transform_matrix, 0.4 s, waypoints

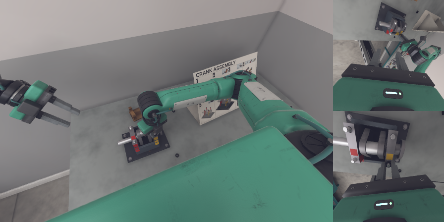R 401 -82 124, 0 -1 -100, 30 -95 0, 16. L 461 170 314, -27 -56 -78, 23 -82 52, 44. Base. Head -22 54. Camera 123 -27 683, 54 -22 -81, -37 -93 0
right matrix: 0.954 0.299 -0.004 0.401 0.299 -0.954 -0.006 -0.082 -0.006 0.005 -1.000 0.124; gripper: 0.016
left matrix: 0.937 0.228 -0.265 0.461 0.041 -0.825 -0.564 0.170 -0.348 0.518 -0.782 0.314; gripper: 0.044
base: 0.000 0.000 0.000
head: -0.384 0.942

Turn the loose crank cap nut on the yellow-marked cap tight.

right matrix: 0.783 -0.623 -0.002 0.402 -0.623 -0.783 -0.007 -0.082 0.003 0.007 -1.000 0.122; gripper: 0.000
left matrix: 0.937 0.228 -0.266 0.461 0.041 -0.824 -0.564 0.170 -0.348 0.518 -0.782 0.314
head: -0.385 0.942
